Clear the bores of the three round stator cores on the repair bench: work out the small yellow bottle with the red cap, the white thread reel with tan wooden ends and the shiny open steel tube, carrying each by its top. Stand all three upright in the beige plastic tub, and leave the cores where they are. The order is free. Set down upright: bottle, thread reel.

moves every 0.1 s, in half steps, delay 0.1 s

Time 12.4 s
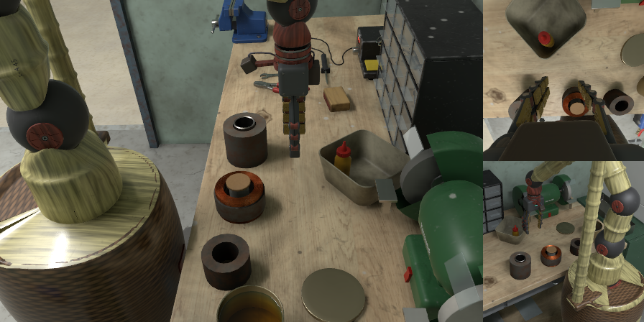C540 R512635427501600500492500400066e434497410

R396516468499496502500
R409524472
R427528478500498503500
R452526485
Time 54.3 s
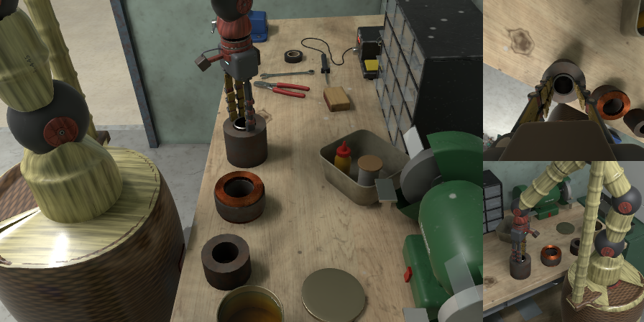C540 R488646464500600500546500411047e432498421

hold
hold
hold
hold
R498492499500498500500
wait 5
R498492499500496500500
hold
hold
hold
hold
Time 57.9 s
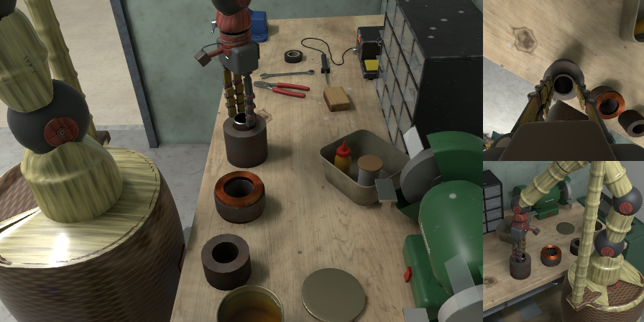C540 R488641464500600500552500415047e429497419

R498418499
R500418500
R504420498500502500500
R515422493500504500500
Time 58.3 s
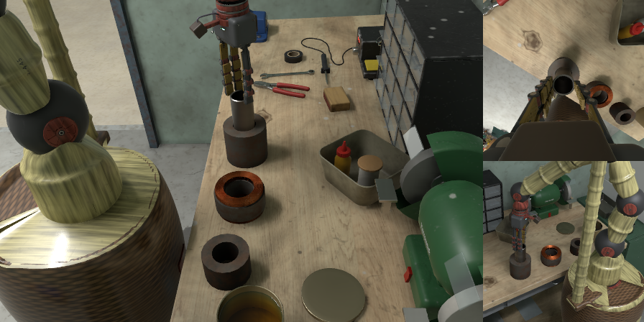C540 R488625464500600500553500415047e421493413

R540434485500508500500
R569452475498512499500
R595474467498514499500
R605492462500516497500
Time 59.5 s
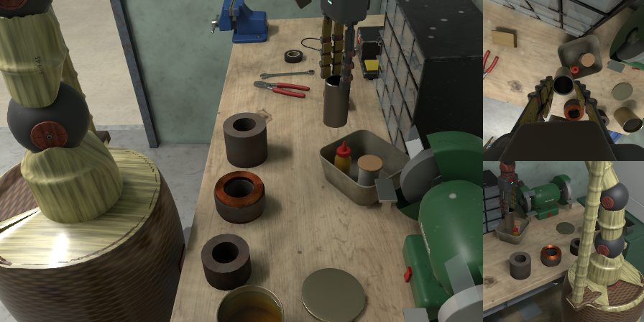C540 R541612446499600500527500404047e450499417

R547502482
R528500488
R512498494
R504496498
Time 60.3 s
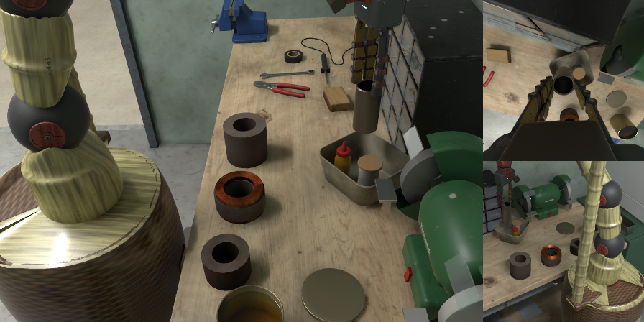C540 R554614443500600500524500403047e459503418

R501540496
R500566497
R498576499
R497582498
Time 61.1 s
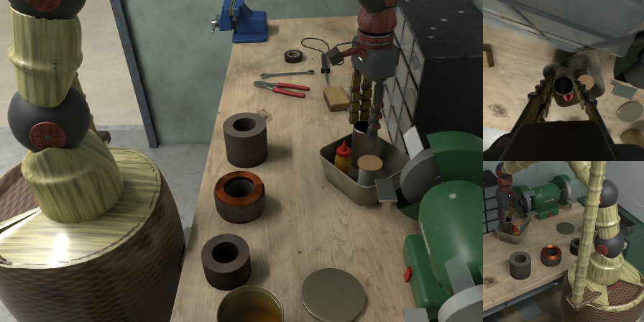C540 R554640442500600500524500403047e469511420

R497520498
R497506498
hold
hold
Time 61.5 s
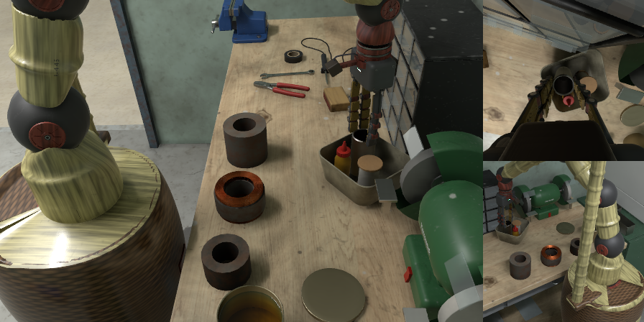C540 R554645442500600500524500403047e471513420

R498500499500500500513
hold
hold
R496500499
hold
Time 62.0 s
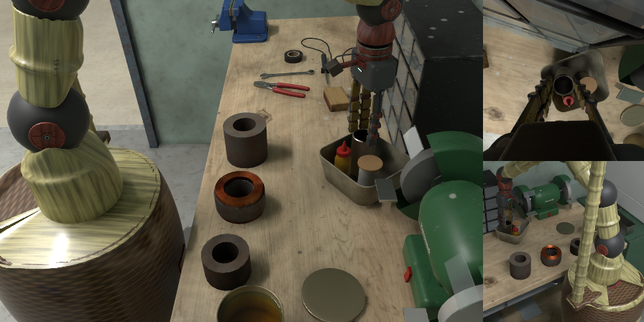C540 R554645442500600500524500403047e471513421

hold
hold
hold
hold
hold
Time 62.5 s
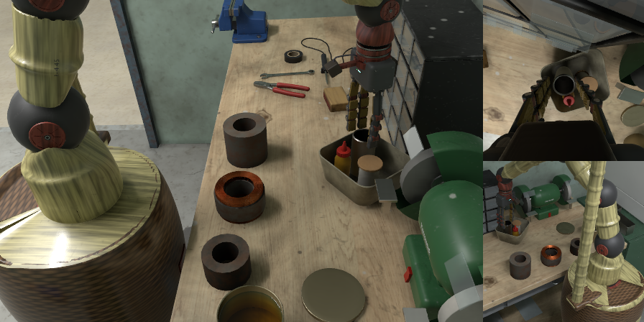C540 R554645442500600500524500403060e471513421

hold
R498478499
R498456499
R497430498
R493416495
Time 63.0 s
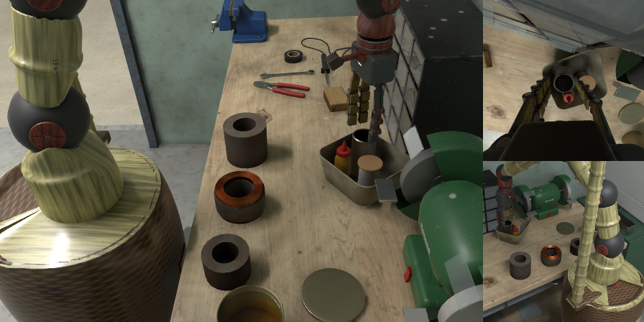C540 R554640443500600500524500403061e470512420

R485410494
R476414493
R471428492
R470442491
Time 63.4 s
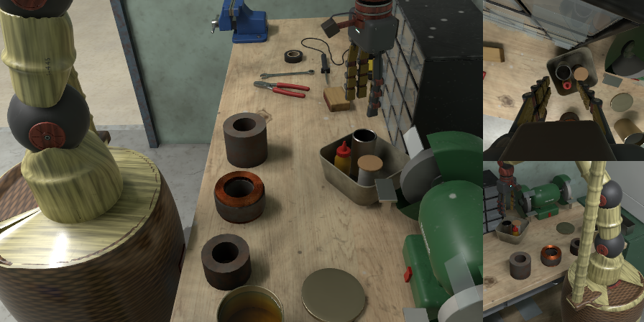C540 R551622442501600500524500403060e461505418

R476460493
R483472496
R490486497
hold
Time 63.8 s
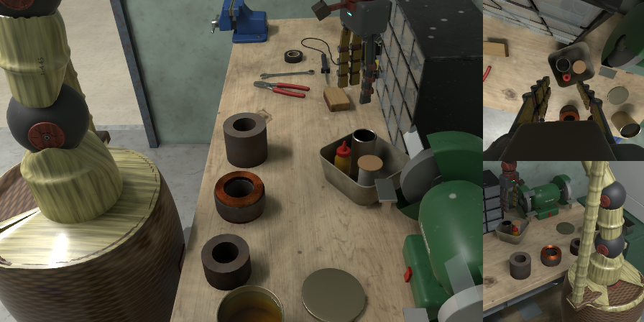C540 R547615441501600500524500403060e454501416

hold
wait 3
R498496496
hold
hold
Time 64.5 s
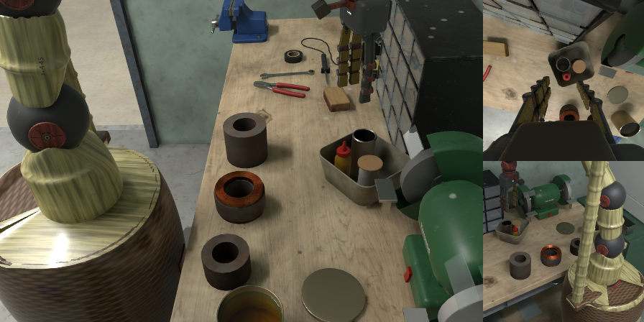C540 R547615441500600500524500403060e454501416

R497496498
hold
hold
hold
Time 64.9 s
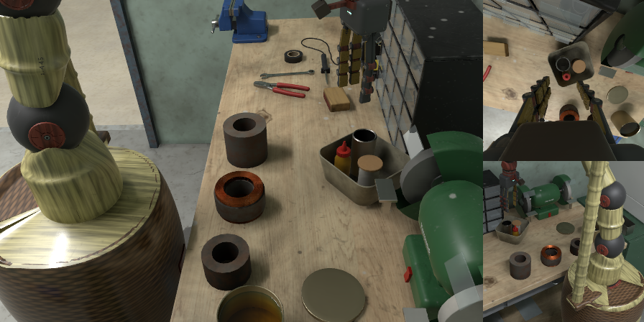C540 R547615441500600500524500403060e454501416

hold
hold
hold
hold
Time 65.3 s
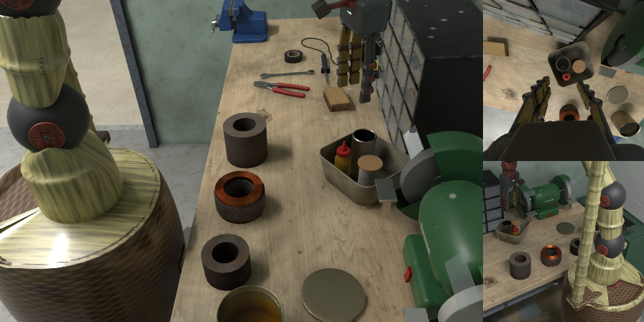C540 R547615441500600500524500403060e454501416

done
